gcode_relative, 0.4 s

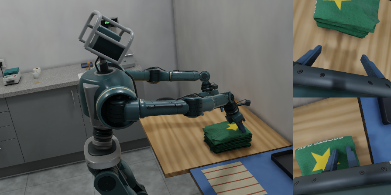R 673 -74 95, 40 0 -91, 1 -100 0, 24. L 604 158 105, 0 -49 -87, -100 0 1, 109. Base. Camera -27 -1456 970, 15 91 -39, 97 -20 -11

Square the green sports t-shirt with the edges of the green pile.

T1 G91 G1 X1.5 Y-0.1 Z-8.8
